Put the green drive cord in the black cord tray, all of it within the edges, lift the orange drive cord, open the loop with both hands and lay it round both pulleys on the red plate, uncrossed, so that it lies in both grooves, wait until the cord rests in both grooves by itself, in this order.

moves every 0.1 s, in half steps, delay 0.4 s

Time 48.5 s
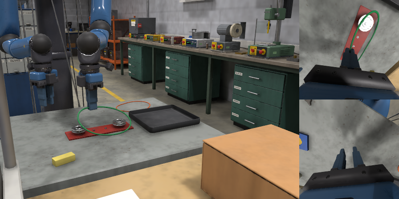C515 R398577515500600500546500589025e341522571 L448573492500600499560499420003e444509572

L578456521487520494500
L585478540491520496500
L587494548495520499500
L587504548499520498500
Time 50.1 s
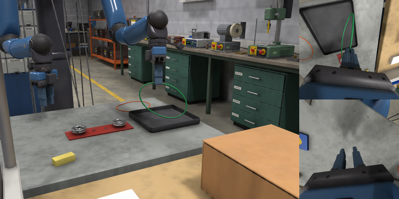C515 R398577515500600500546500589025e341522571 L506555506502598479509479403003e463513585

hold
hold
L503508498502500499500
L507520503504502500500
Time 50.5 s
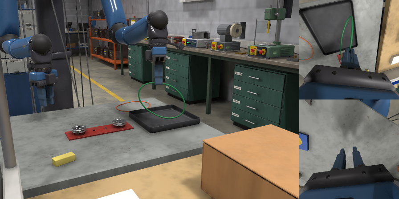C515 R397577515500600500546500589025e341522571 L506555506502598480508479402003e463513585

L506538529505504501500
L502554555507506500500
L499562566511506498500
L498560567513504499500
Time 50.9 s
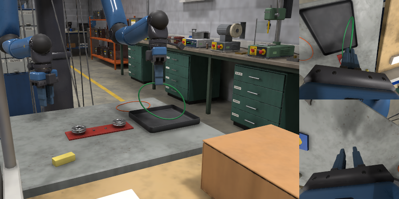C515 R398577515500600500546500589025e341522571 L507556506502598480508480402003e464513585

L497560565514502501500
L498560559514500501500
L499562549512500500500
L499562538510500501500
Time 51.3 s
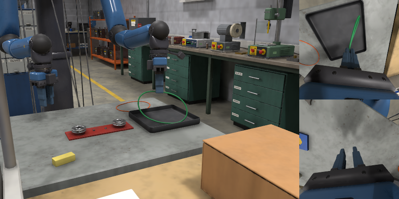C515 R398577515500600500546500589025e341522571 L507569517501599487504487401003e461516592

L499558529507500500500
L500552519504500500500
L499538510
L499522503
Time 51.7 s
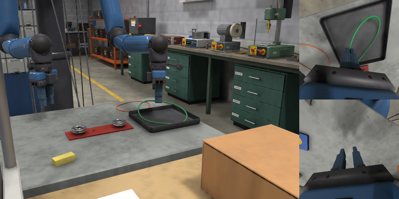C515 R397577515500600500546500589025e341522571 L507580528500600496504496400003e459518595

hold
hold
hold
L500500500
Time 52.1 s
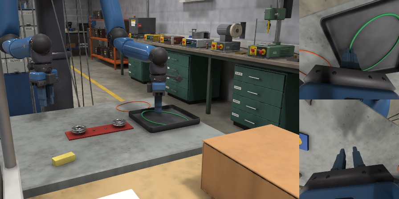C515 R398577515500600500546500589025e341522571 L506592533500600500504500400003e459518596

L500500500500500500522
hold
hold
hold
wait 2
